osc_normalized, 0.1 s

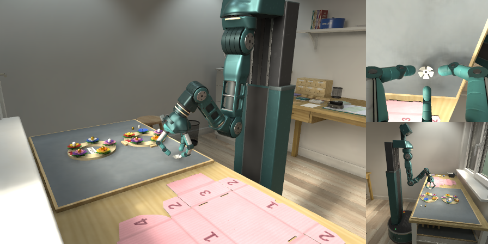R 371 -1 29, -1 0 -100, -90 44 0, 50, tips 0 -34 139, 29 17 138, -28 16 138. Base. Camera 892 741 416, -57 -77 -28, -81 59 0

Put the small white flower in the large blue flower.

[0.001, -0.001, -0.018, 0.000, 0.000, 0.000, 0.39, 0.000, 0.010, -0.008, -0.007, -0.004, -0.001, 0.006, -0.004, 0.002, 0.000, 0.000, 0.000]
